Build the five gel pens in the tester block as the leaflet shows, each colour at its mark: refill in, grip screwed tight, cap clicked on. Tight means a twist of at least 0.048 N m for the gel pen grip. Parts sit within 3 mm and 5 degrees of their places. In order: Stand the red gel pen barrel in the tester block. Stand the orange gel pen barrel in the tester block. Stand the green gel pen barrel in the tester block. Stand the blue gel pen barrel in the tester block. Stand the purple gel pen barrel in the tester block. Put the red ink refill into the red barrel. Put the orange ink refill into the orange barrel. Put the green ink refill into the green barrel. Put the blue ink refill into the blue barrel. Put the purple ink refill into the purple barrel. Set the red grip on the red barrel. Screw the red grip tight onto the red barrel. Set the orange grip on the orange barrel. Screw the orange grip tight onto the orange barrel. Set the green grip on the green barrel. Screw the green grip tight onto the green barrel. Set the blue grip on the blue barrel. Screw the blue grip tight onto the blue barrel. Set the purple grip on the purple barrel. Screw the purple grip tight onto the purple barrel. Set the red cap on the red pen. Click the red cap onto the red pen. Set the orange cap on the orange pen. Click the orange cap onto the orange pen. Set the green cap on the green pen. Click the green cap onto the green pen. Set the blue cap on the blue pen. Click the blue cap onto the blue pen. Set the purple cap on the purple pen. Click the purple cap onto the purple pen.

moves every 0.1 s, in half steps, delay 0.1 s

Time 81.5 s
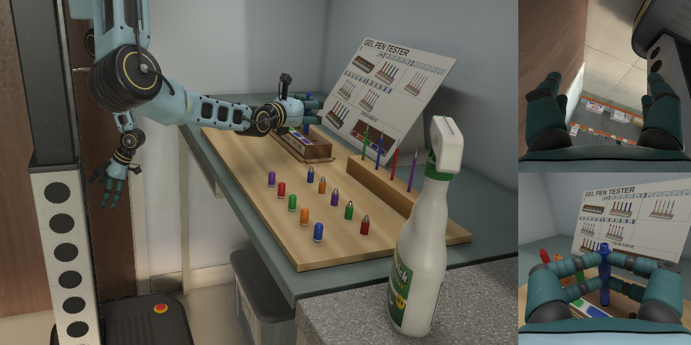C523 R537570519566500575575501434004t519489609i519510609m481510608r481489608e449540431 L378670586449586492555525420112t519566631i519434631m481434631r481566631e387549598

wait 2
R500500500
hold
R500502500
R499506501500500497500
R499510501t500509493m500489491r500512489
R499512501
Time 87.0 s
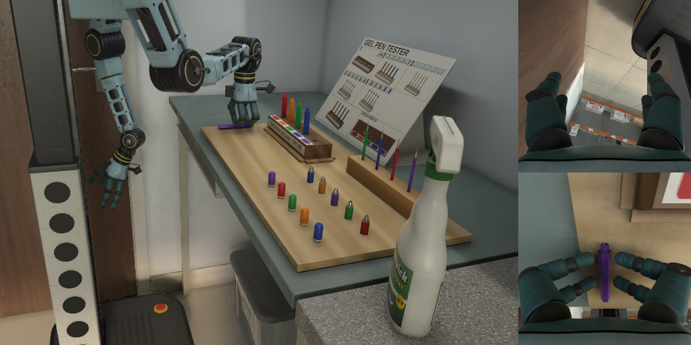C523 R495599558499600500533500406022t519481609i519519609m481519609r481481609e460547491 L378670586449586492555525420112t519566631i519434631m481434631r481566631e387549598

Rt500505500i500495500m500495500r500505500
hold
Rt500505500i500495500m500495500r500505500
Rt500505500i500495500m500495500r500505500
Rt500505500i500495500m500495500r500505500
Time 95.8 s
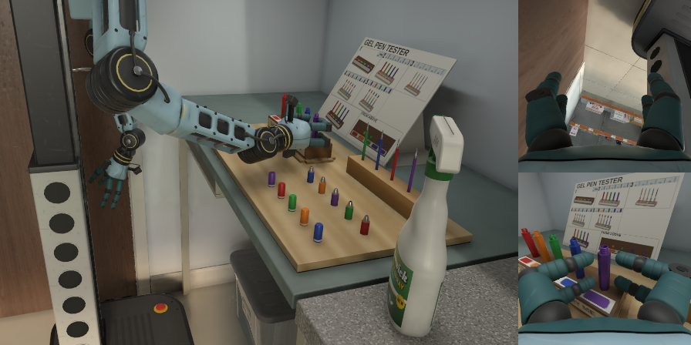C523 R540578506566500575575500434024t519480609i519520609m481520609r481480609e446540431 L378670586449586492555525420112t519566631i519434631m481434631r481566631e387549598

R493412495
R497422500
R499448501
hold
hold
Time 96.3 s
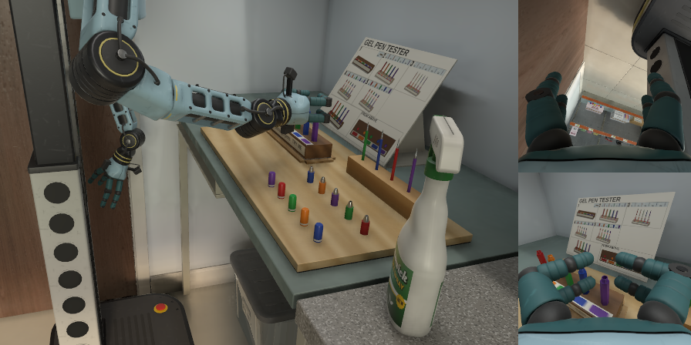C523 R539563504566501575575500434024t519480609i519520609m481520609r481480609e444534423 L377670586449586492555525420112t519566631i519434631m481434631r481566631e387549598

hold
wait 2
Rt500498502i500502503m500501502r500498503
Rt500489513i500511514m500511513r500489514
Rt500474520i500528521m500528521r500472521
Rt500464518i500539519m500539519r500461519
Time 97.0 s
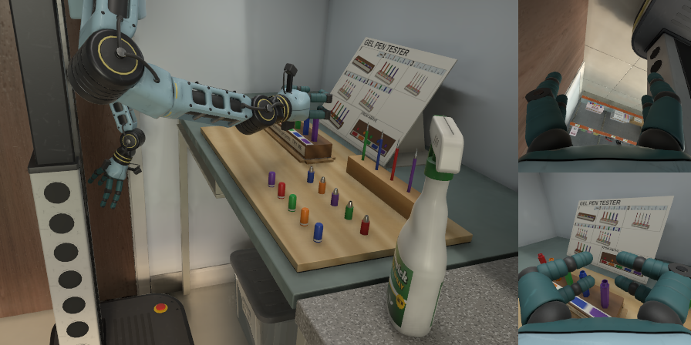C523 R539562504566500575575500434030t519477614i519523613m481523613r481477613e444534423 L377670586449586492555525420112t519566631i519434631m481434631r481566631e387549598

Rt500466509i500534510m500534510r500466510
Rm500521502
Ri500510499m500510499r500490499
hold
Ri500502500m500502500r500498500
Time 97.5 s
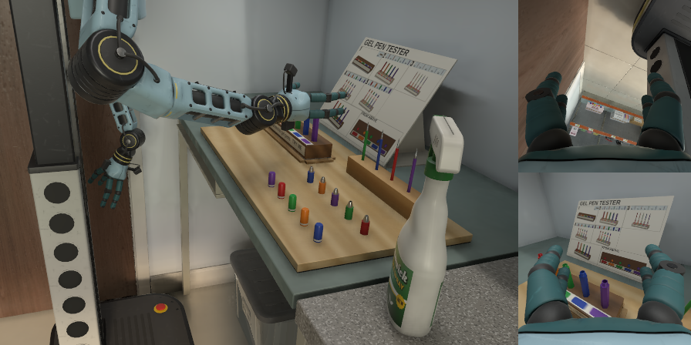C523 R539562504566500575575500434112t519435631i519564631m481564631r481436631e444534423 L377670586449586492555525420112t519566631i519434631m481434631r481566631e387549598

R500488500490504495500t500512500i500487500m500488500r500512500
R502470496474510489500i500487500
R505454493457516482500t500510500i500488500m500489500r500511500
R508446485446518479500t500510499i500489499m500490499r500510499
R514448477440516476500t500511500i500489500m500489500r500511500
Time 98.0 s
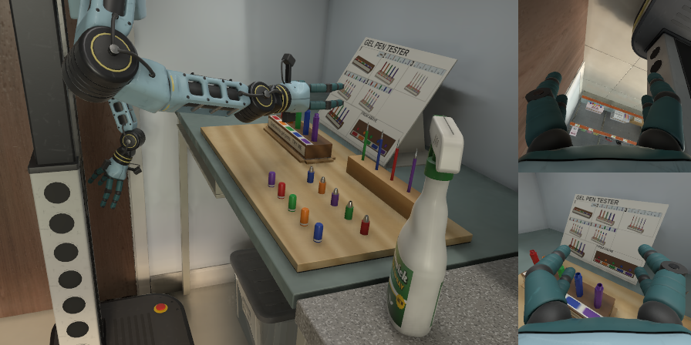C523 R540557504570507571571484431090t519447632i519552631m481553631r481447631e442533422 L378670586449586492555525420112t519566631i519434631m481434631r481566631e387549598

R519452470439514477500t500511500i500488500m500489500r500511500
R524460464437512478500t500511500i500488500m500488500r500512500
R529468460437512481500t500511500i500488500m500488500r500511500e540444458
R529476458436508483500t500511500i500488500m500488500r500511500e553430457
R532480455434506484500t500512500i500488500m500488500r500512500
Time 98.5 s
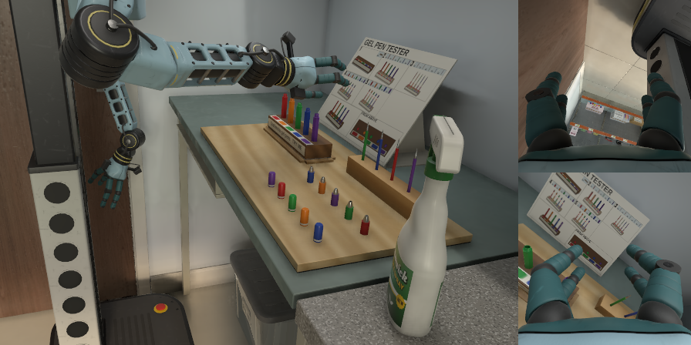C523 R544550497579524557559446441055t519464631i519535631m481537631r481463631e445525415 L378670586449586492555525420112t519566631i519434631m481434631r481566631e387549598

R532484455434502487500t500512500i500488500m500488500r500512500
R532490455433498488500t500513500i500488500m500488500r500512500
R532494455432496491500t500506500i500495500m500489500r500512500
R532496455432494494500t500506500i500495500m500494500r500506500
R532498455434490495500t500502499i500498499m500498499r500502499
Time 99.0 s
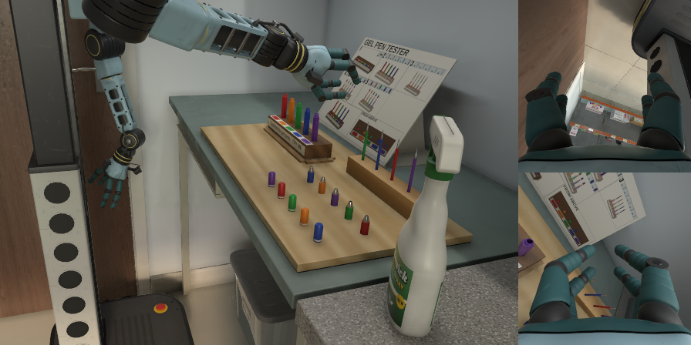C523 R551548487581540542553420473025t519480632i519521631m481520631r481480631e458507408 L378670586449586492555525420112t519566631i519434631m481434631r481566631e387549598

R531500453434488498500t500507498i500490497m500492497r500508497
R531500451433484501500t500501500i500497500m500498500r500502500
R532502449433482504500t500505499i500493498m500492498r500508498
R532504452435480505500t500498501i500502501m500502501r500499501
R531506453437476508500i500502501m500502501r500498501
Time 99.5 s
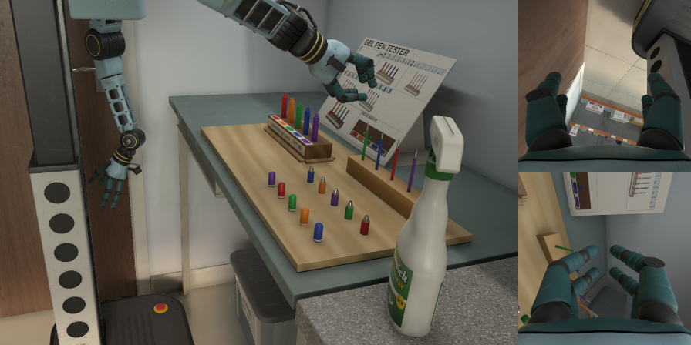C523 R558549477578555528552417518012t519486630i519514630m481514630r481486630e468492408 L378670586449586492555525420112t519566631i519434631m481434631r481566631e387549598

R531508456439472510500
R531510456440470514500
R531510456441468515500
R529512458443466517500
R530512459445462520500
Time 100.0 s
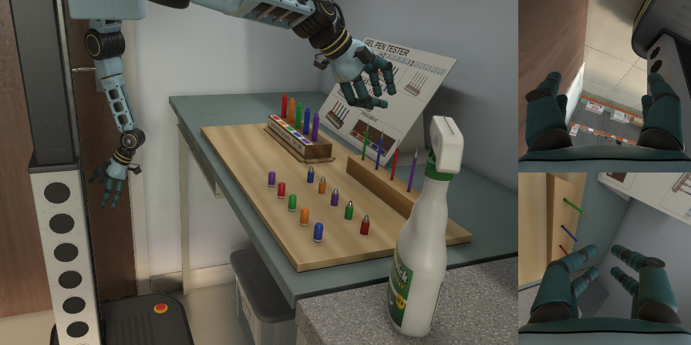C523 R565551467569571515550438560017t519483631i519517631m481517631r481483631e470497409 L378670586449586492555525420112t519566631i519434631m481434631r481566631e387549598

R530514459447462521500
R532516458449460524500
R530518459452458524500
R530520459455456527500
R530522459456456529500
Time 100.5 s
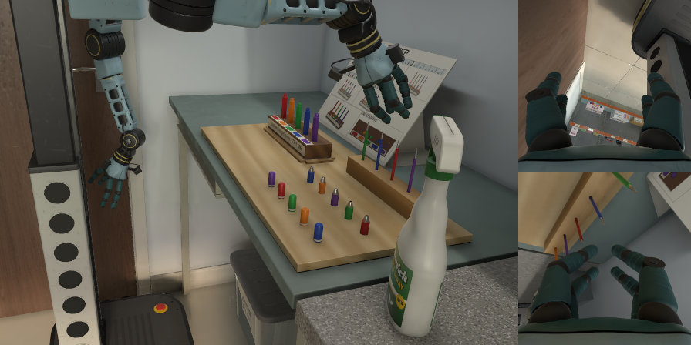C523 R572556457552585504534475591017t519483631i519517631m481517631r481483631e478505416 L378670586449586492555525420112t519566631i519434631m481434631r481566631e387549598

R524528464462460529500
R518534473469464525500
R511532482478474517500
R505520490
R499508496493494504500
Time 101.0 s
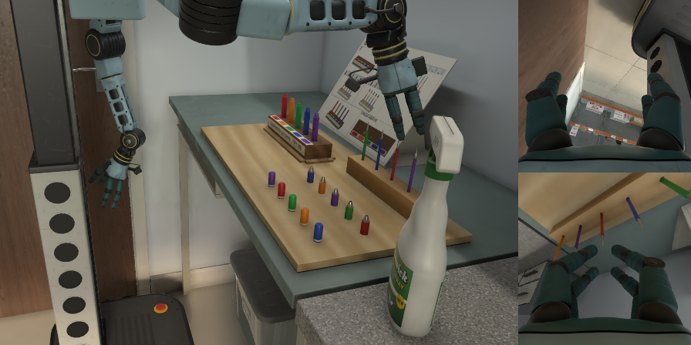C523 R576562452538592497515498599017t519483631i519517631m481517631r481483631e484509423 L378670586449586492555525420112t519566631i519434631m481434631r481566631e387549598

hold
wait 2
R499500501
hold
R499508501
R498522504
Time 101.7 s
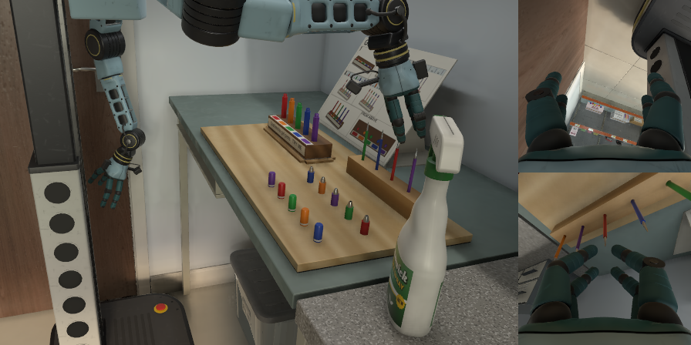C523 R576563451537593495513500599017t519483631i519517631m481517631r481483631e485510425 L378670586449586492555525420112t519566631i519434631m481434631r481566631e387549598

R498534504
R497540503
R497534503
hold
R497508500
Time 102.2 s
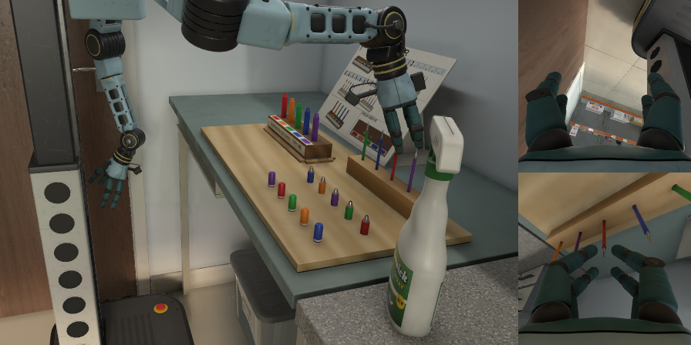C523 R576569452537593495513500599017t519483631i519517631m481517631r481483631e485512426 L378670586449586492555525420112t519566631i519434631m481434631r481566631e387549598

R497502500
Rt500506500i500495500m500495500r500505500
hold
Rt500506500i500495500m500495500r500505500
Rt500506500i500495500m500495500r500505500
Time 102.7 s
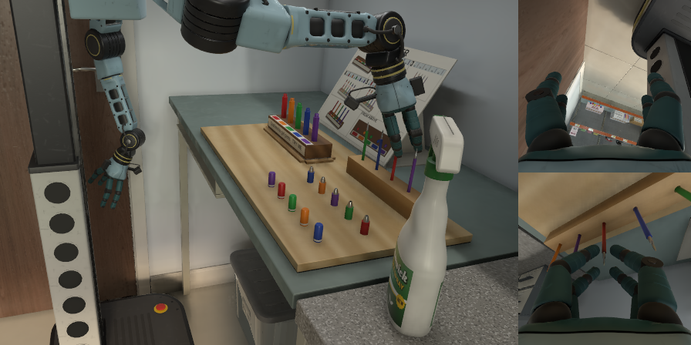C523 R576570452537593495513500599010t519487631i519514631m481514631r481486631e485512426 L378670586449586492555525420112t519566631i519434631m481434631r481566631e387549598

Rt500506500i500495500m500495500r500505500
Rt500506500i500495500m500495500r500505500
Rt500500499i500500499m500495500r500505500
Rt500503498i500496498m500498499r500502499
Rt500507497i500490496m500494497r500506497
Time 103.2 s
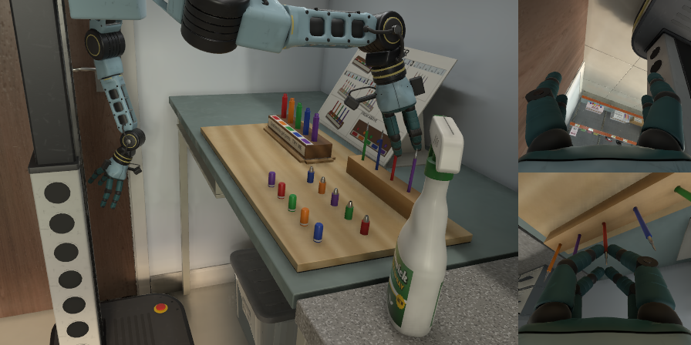C523 R576570452537593495513500599003t519492632i519511632m481507631r481493631e485512426 L378670586449586492555525420112t519566631i519434631m481434631r481566631e387549598

Rt500509496i500488495m500492495r500509495
Rt500508497r500508496
Ri500488495
hold
Rt500507497
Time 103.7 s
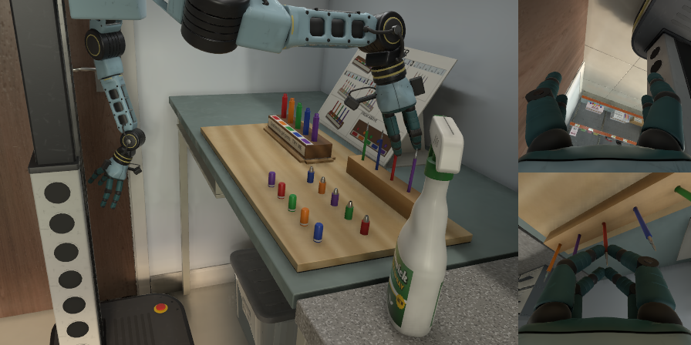C523 R576570452537593495513500599001t519494631i519511631m481506630r481494630e485512426 L378670586449586492555525420112t519566631i519434631m481434631r481566631e387549598

R496496501
hold
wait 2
R497478503t500508497i500486494m500491496r500509496
R497458503t500512494i500480490m500485492r500515492
R499432501t500513493i500479489m500484491r500516491
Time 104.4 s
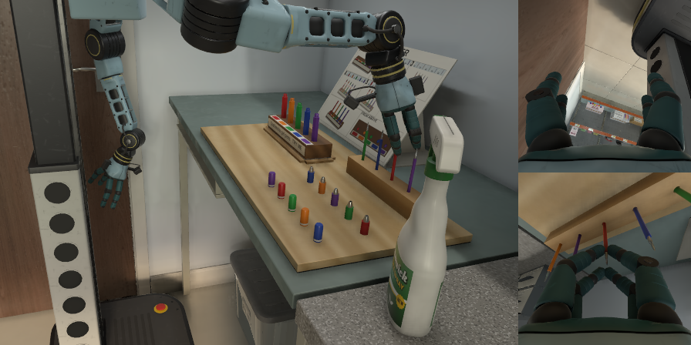C523 R576569452537593495513500599001t519494631i519511631m481506630r481494630e485512426 L378670586449586492555525420112t519566631i519434631m481434631r481566631e387549598

R493416504
R471404516t500512494
R443398535
R420404572
R410414609500498500500
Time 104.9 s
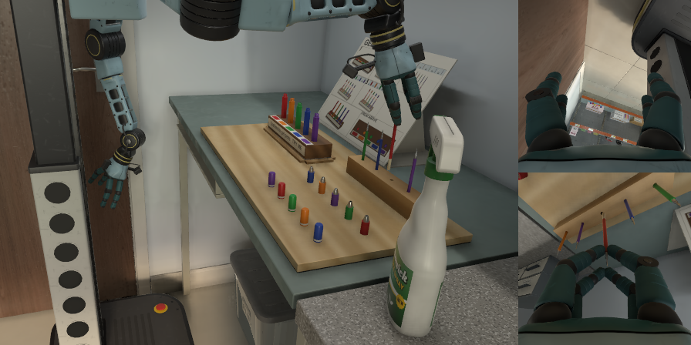C523 R573553454537593495513500599000t519494631i519510631m481506629r481495630e484507422 L378670586449586492555525420112t519566631i519434631m481434631r481566631e387549598

R408432640500486503500
R413446657500472506500
R419460667501458507500
R422468670501450507500
R425474673503446506500
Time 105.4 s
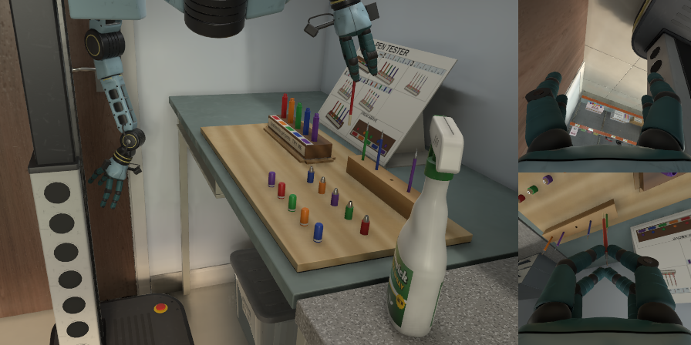C523 R556539480537593499502500600000t519494631i519510631m481506629r481495630e487507425 L378670586449586492555525420112t519566631i519434631m481434631r481566631e387549598

R425478676503446506500
R426484678504444504500
R429488678504444502500
R432492678504444499500
R433496676506446497500
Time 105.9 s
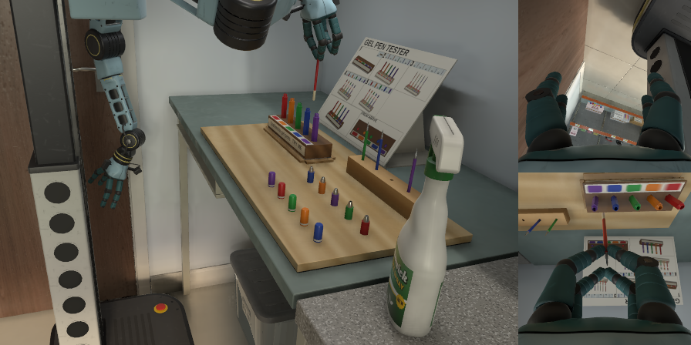C523 R541536515531594513465499594000t519494631i519510631m481506629r481495630e497513443 L378670586449586492555525420112t519566631i519434631m481434631r481566631e387549598

R436502674506446497500
R441510661506450497500
R453522626506460497500
R466530585504472496500
R481526544
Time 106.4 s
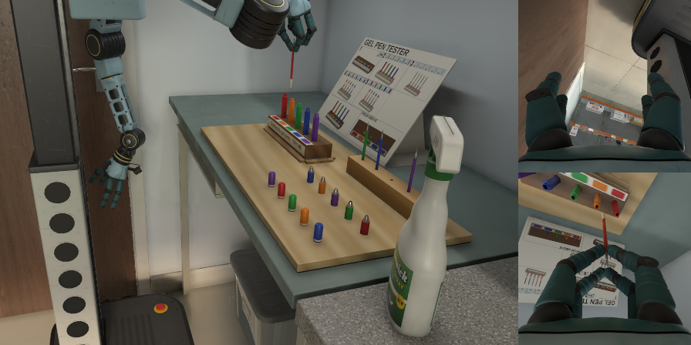C523 R529537549525593525435497576000t519494631i519510631m481506629r481495630e502515466 L378670586449586492555525420112t519566631i519434631m481434631r481566631e387549598

R492516518504492499500
R496506504
hold
hold
hold
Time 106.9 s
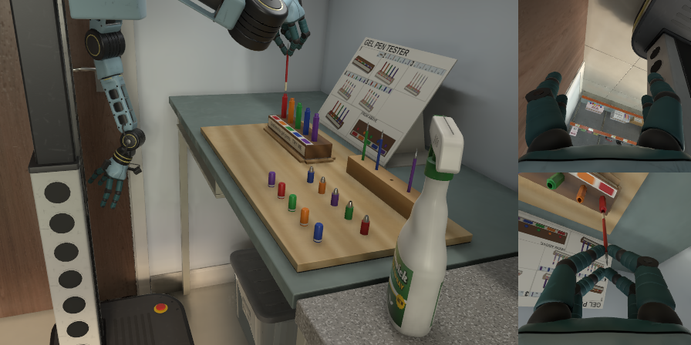C523 R527540555524593529429497571000t519494631i519510631m481506629r481495630e501516469 L377670586449586492555525420112t519566631i519434631m481434631r481566631e387549598

hold
hold
R499500496
hold
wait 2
R499498499
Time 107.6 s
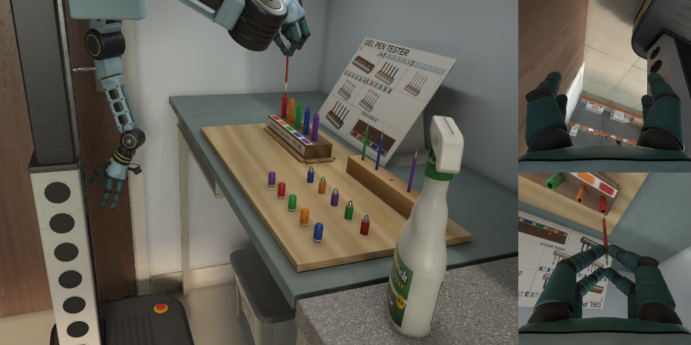C523 R527540555524593529429496571000t519494631i519510631m481506629r481495630e501517469 L378670586449586492555525420112t519566631i519434631m481434631r481566631e387549598

hold
R499500499
R500504497
R500508497500500503500
R500508497
R499508499
R499510499
R499512499
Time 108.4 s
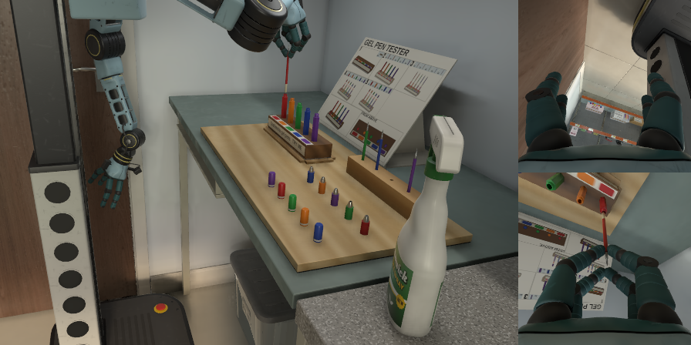C523 R527542555523593529429496571000t519494631i519510631m481506629r481495630e501517468 L378670586449586492555525420112t519566631i519434631m481434631r481566631e387549598

hold
hold
hold
hold
R499534499
